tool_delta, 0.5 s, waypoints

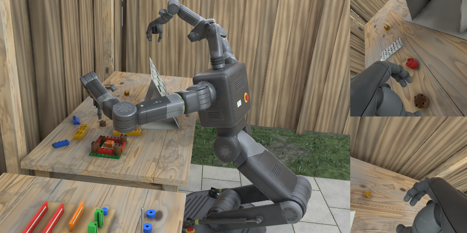R -98 372 2067, 0 100 0, -88 0 47, 44, tips 15 17 124, 24 76 125, 6 76 126, -10 40 66, -22 40 59. L -312 661 1582, 0 100 0, -18 0 -98, 56, tips 15 -11 124, 24 -82 125, 6 -82 125, -10 -40 66, -21 -39 59. Base. Camera 724, 2 38 92, 100 -6 0

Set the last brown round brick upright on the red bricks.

R500500500500500500499t500500500i500500500m500500500r500500500l500500499 L499502531500500500487t500493500i500507500m500507500r500499500l500500500 B500500500
